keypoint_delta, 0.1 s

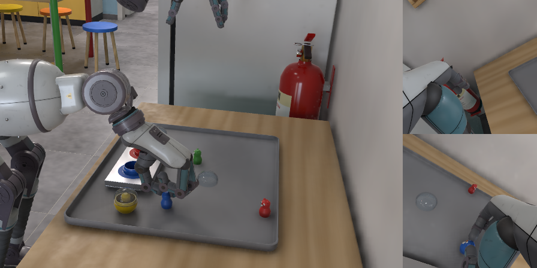R -47 533 812, -1 100 0, 95 1 -30, 2, tips 24 40 133, 27 72 135, 9 54 90. L -3 276 1332, 0 100 0, -100 0 4, 119, tips 21 14 152, 30 -130 154, 6 -130 154. Camera 1324, 2 43 90, 100 -5 0

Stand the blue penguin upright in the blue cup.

R500500500504500499496500501t500503499i500496499m500500496 L500500500
